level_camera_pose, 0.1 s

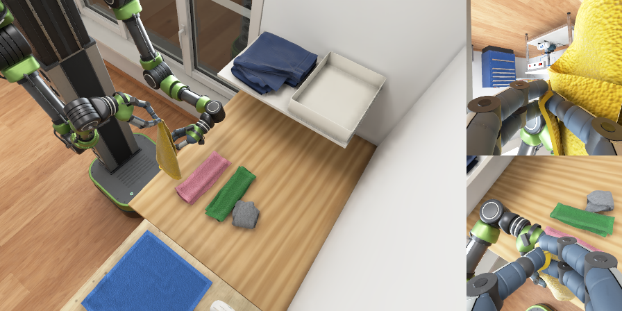R -226 811 626, 74 67 12, -3 21 -98, 0, tips 0 -4 144, 12 4 147, -12 1 145. L -214 1052 688, -89 41 -19, 15 -14 -98, 0, tips 0 7 146, 12 -5 147, -12 -6 147. Base. Camera 1241, 4 85 52, 100 -5 0
R444703407574567512497521402000t500500500i500500500m500500500 L447763422411541481515486402000t500500500i500500500m500500500 B500500500

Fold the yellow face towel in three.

R444703406570571508487524404000t500527482i500474484m500479488 L450759425415549480513484402000t500467478i500524486m500526485
